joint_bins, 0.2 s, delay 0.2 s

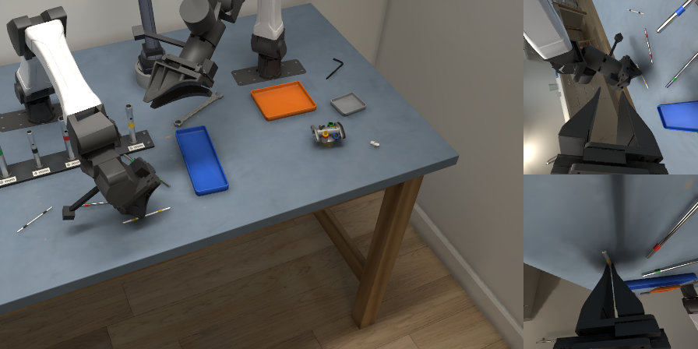R joints 13 34 86 55 57 -80, 461 -147 14, -5 55 -83, -100 -9 0, 4. L joints 45 3 101 20 86 87, 365 -80 226, 54 -63 -56, -36 43 -83, 31. Camera 1308 -243 977, -65 28 -71, 36 93 4

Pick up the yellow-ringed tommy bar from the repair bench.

129 124 116 145 129 135 0 128 128 128 128 128 128 106
